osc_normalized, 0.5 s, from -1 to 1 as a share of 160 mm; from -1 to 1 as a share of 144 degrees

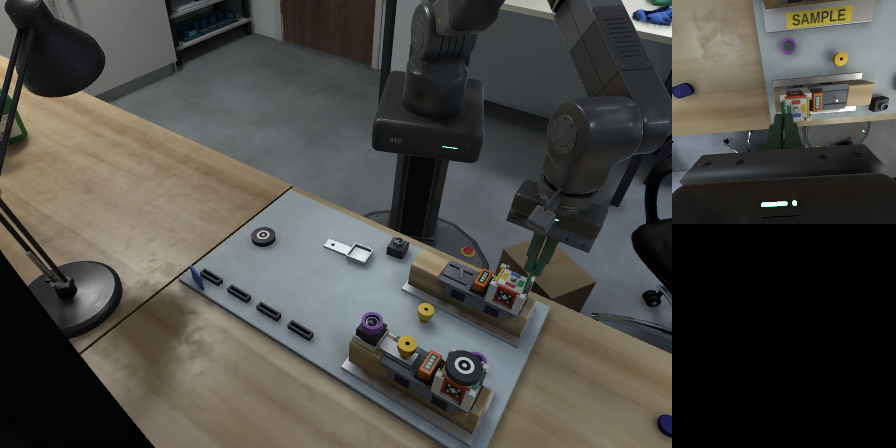R 633 186 910, 0 0 -100, -38 -93 0, 3. Base. Camera 1187 1 1425, -74 -15 -66, -22 98 2

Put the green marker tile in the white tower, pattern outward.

[-0.001, -0.001, -0.052, 0.000, 0.000, 0.000, 0.91, 0.000, 0.000, 0.000]
